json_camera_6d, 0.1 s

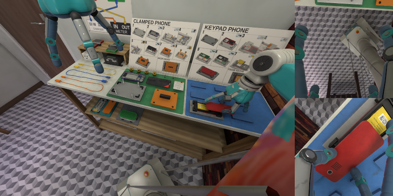R 338 37 436, -3 63 78, 27 -74 61, 34, tips 0 -24 123, 81 0 120, 0 24 123, -84 0 118. L -137 -110 241, 0 64 77, 85 -40 33, 126, tips 0 73 123, 73 0 123, 0 -73 123, -73 0 123. Base. Camera 417, 0 -64 -77
{"right": {"position": [0.338, 0.037, 0.436], "rotation": [-0.962, -0.231, 0.148, 0.273, -0.742, 0.613], "gripper": 0.034, "thumb": [0.000, -0.024, 0.123], "index": [0.081, 0.000, 0.120], "middle": [0.000, 0.024, 0.123], "ring": [-0.084, 0.000, 0.118]}, "left": {"position": [-0.137, -0.110, 0.241], "rotation": [-0.520, -0.657, 0.546, 0.854, -0.400, 0.332], "gripper": 0.126, "thumb": [0.000, 0.073, 0.123], "index": [0.073, 0.000, 0.123], "middle": [0.000, -0.073, 0.123], "ring": [-0.073, 0.000, 0.123]}, "base": [0.000, 0.000, 0.000]}

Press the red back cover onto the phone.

{"right": {"position": [0.304, 0.030, 0.446], "rotation": [-0.960, -0.230, 0.157, 0.278, -0.741, 0.611], "gripper": 0.019, "thumb": [0.000, -0.017, 0.121], "index": [0.079, 0.000, 0.120], "middle": [0.000, 0.014, 0.120], "ring": [-0.082, 0.000, 0.119]}, "left": {"position": [-0.137, -0.109, 0.241], "rotation": [-0.520, -0.657, 0.546, 0.854, -0.400, 0.332], "gripper": 0.126, "thumb": [0.000, 0.073, 0.123], "index": [0.073, 0.000, 0.123], "middle": [0.000, -0.073, 0.123], "ring": [-0.073, 0.000, 0.123]}, "base": [0.000, 0.000, 0.000]}
